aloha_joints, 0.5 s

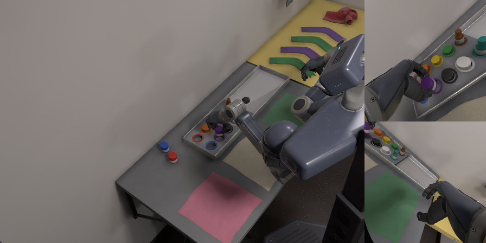R joints -21 57 65 107 -19 -115 -74, 475 -294 980, 0 0 -100, 92 40 0, 46, tips 15 16 124, 24 77 125, 7 77 125, -10 40 66, -22 39 59. L joints -44 29 47 100 -27 -82 3, 531 180 885, 0 0 -100, -96 -26 0, 31, tips 15 -22 124, 24 -68 125, 6 -68 125, -10 -42 56, -22 -42 51. Torso joints 581. Base. Camera -513 774 2207, 64 -26 -72, -47 -87 -11
[-0.768, 0.515, 0.825, 1.744, -0.468, -1.427, 0.058, 0.33, 0.015, -0.022, 0.124, 0.024, -0.068, 0.125, 0.006, -0.068, 0.125, -0.010, -0.042, 0.056, -0.022, -0.042, 0.051, -0.363, 0.996, 1.136, 1.862, -0.333, -2.014, -1.291, 0.48, 0.015, 0.016, 0.124, 0.024, 0.077, 0.125, 0.007, 0.077, 0.125, -0.010, 0.040, 0.066, -0.022, 0.039, 0.059, 0.581, 0.000, 0.000, 0.000]

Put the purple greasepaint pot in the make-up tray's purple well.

[-0.776, 0.483, 0.833, 1.727, -0.448, -1.391, 0.079, 0.17, 0.016, -0.036, 0.121, 0.023, -0.062, 0.123, 0.006, -0.059, 0.123, -0.010, -0.042, 0.057, -0.021, -0.041, 0.052, -0.363, 0.996, 1.136, 1.862, -0.333, -2.014, -1.291, 0.49, 0.015, 0.016, 0.124, 0.024, 0.077, 0.125, 0.007, 0.077, 0.125, -0.010, 0.040, 0.066, -0.021, 0.039, 0.058, 0.581, 0.000, 0.000, 0.000]
